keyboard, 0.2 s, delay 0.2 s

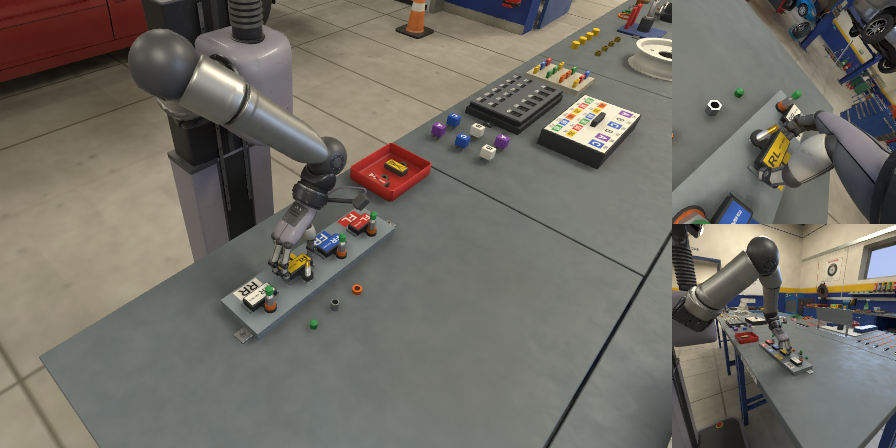R -43 631 579, 5 100 -5, -69 0 -73, 52, tips 13 8 104, 20 72 105, 5 72 105, -8 36 47. Base. Camera 1524, 3 68 74, 100 -4 0

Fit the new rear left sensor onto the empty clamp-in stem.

> d1 f1 s1 i1 j1 x15
